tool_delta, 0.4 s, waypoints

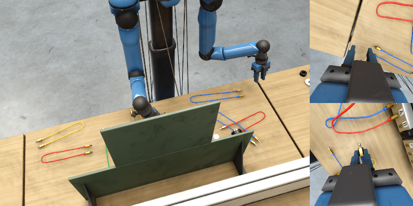R -52 1315 758, 36 93 -6, -6 -4 -100, 15. L 553 1340 1086, 11 97 -23, -91 0 -41, 37. Base. Camera 1473, -5 82 57, 100 6 0

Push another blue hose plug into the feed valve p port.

R490541484485496549485 L499500500500501501500 B500500500
